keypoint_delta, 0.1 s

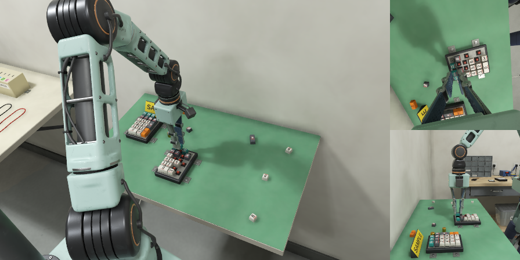R -134 776 773, 0 100 1, -45 1 -90, 15. Base. Camera 847, -7 69 73, 100 10 0

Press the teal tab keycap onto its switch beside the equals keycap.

R499502500499500497503500505 B500500500
